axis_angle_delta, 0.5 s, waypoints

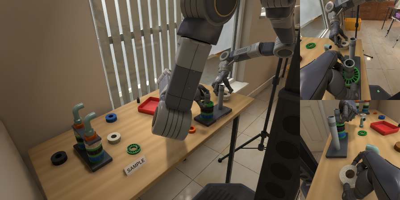R 270 -260 28, -57 21 -80, 34 94 0, 31, tips 15 16 112, 15 79 113, 6 45 63, -10 42 56, -22 42 51. L 225 -29 91, -56 -24 -79, -34 94 -4, 30, tips 17 -16 110, 15 -78 110, 6 -45 62, -10 -43 56, -22 -42 51. Base. Camera -208 634 534, 70 -54 -46, -65 -76 -9

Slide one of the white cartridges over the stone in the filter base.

right position: -0.5 3.0 8.8; rotation: -0.06 0.00 1.00 4.7; gripper: 1.5; thumb: 0.0 0.9 -0.2; index: 0.1 -0.9 -0.2; middle: 0.0 0.0 0.0; ring: 0.0 0.2 -0.1; little: 0.1 0.0 0.0
left position: 0.5 0.2 0.0; rotation: -0.04 -0.98 0.18 0.2; gripper: 3.8; thumb: 0.0 0.5 0.8; index: 0.0 -0.6 1.0; middle: 0.0 0.0 0.2; ring: 0.0 0.1 0.1; little: 0.1 0.1 0.1
base: 0.0 0.0 0.0
